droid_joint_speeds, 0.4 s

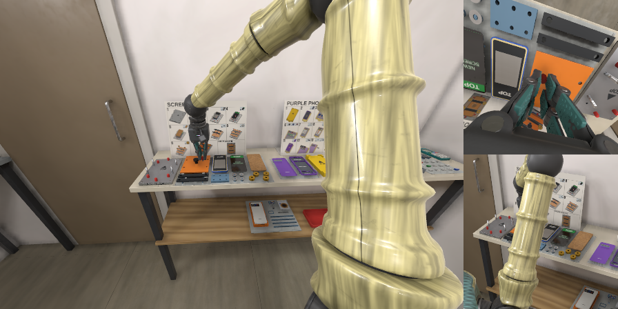R joints 159 17 8 106 -32 -50 52, 727 -300 90, 14 -9 -99, 52 85 0, 11. Torso joints 408. Base. Head -35 28. Camera 125 -52 432, 72 -50 -48, -57 -82 0

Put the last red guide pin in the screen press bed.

[-0.34, -0.17, 0.20, -0.51, 0.13, -0.18, 0.00, 0.94, -0.001, 0.000, 0.000, 0.000, 0.00, 0.00]
